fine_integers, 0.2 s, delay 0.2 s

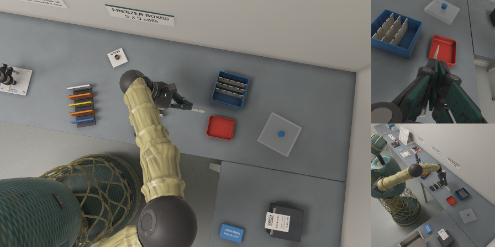R 742 36 942, 49 -56 -66, -75 -66 0, 1. Camera 625 -121 1907, 8 10 -99, 82 -57 1
74222,3575,94248,23622,-10699,10605,114

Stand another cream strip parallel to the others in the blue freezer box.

84282,2159,93410,23552,-11016,10410,0
